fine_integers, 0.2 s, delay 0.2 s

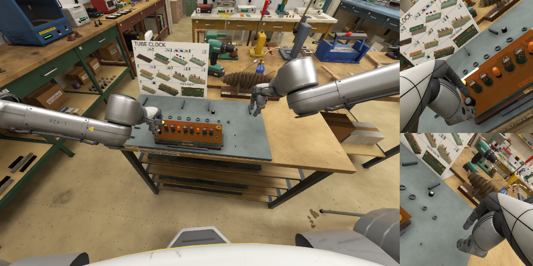R 567 -262 160, 0 0 -100, 100 -1 0, 12, tips 15 31 134, 16 70 135, 7 47 80, -11 44 72. L 548 144 89, 0 0 -100, -98 19 0, 13, tips 15 -30 134, 17 -70 136, 7 -48 69, -11 -46 62. Base. Head -4 50. Camera 132 -6 549, 64 -5 -77, -7 -100 0
56729,-26193,15984,-22306,-22118,-5,1173,1531,3087,13428,1624,7042,13544,686,4718,7983,-1066,4366,7152,54841,14369,8882,19943,-24265,90,1277,1526,-3035,13385,1676,-7020,13552,717,-4844,6877,-1084,-4554,6151,0,0,0,-708,8685

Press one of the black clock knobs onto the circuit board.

56750,-26190,15976,-22306,-22119,-8,1142,1557,3093,13431,1598,7060,13562,665,4654,8028,-1065,4366,7162,54802,14360,10308,19943,-24265,87,1305,1526,-2934,13384,1676,-7064,13550,671,-4715,7868,-1083,-4355,7093,0,3,0,-699,8683
